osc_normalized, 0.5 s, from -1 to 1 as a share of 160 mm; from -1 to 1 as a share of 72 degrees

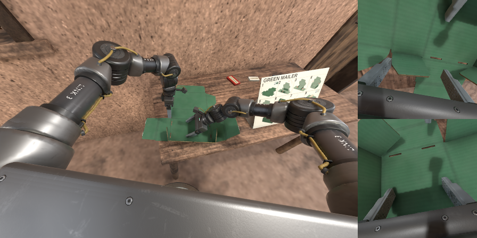R 500 7 18, -7 68 -73, 99 11 0, 95. L 588 129 65, -13 -1 -99, -99 -10 13, 101. Base. Head 8 55. Camera 119 9 649, 57 8 -82, 14 -99 0

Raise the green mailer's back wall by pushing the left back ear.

[0.000, 0.000, 0.000, 0.000, 0.000, 0.000, -0.73, -0.302, -0.025, 0.212, -0.002, 0.024, -0.004, -0.93, 0.000, 0.000, 0.000, 0.000, 0.000]
